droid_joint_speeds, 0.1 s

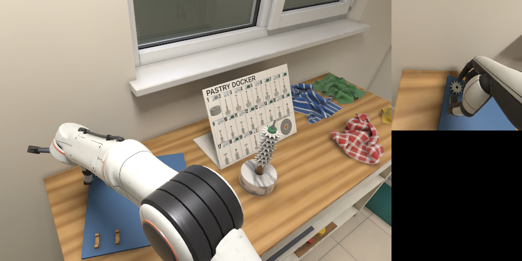R joints -26 49 68 -49 46 61, 809 297 43, 3 9 -100, 93 -36 0, 32, tips 23 30 160, 22 103 161, 9 62 105, -14 57 94, -30 55 85. Torso joints 453. Base. Camera 165 193 725, 71 -28 -65, -33 -94 4

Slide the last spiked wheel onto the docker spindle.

[0.11, 0.07, 0.01, 0.04, -0.19, 0.03, 0.77, 0.000, 0.000, 0.000, 0.000, 0.000, 0.000, 0.000, 0.000, 0.000, 0.000, 0.000, 0.000, 0.000, 0.000, 0.000, 0.001, 0.000, 0.000, 0.00]
